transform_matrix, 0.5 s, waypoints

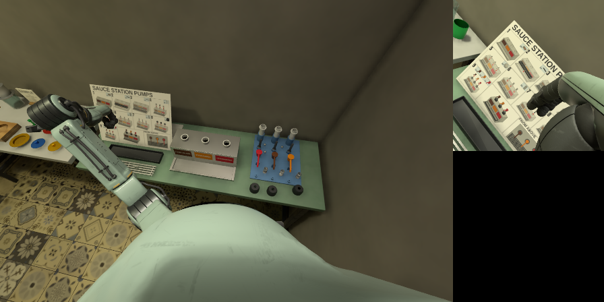R 609 377 293, 1 0 -100, 100 -1 1, 115, tips 20 -13 148, 30 124 150, 8 125 150, -13 48 80. Base. Head -8 56. Camera 100 -10 845, 55 -8 -83, -14 -99 0
matrix: 0.006 1.000 0.005 0.609 1.000 -0.006 -0.002 0.377 -0.002 0.005 -1.000 0.293; gripper: 0.115; thumb: 0.020 -0.013 0.148; index: 0.030 0.124 0.150; middle: 0.008 0.125 0.150; ring: -0.013 0.048 0.080
base: 0.000 0.000 0.000
head: -0.141 0.977

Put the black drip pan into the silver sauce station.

matrix: 0.128 0.990 0.059 0.639 0.992 -0.128 -0.009 0.390 -0.001 0.059 -0.998 0.206; gripper: 0.080; thumb: 0.020 0.008 0.149; index: 0.030 0.102 0.150; middle: 0.008 0.105 0.150
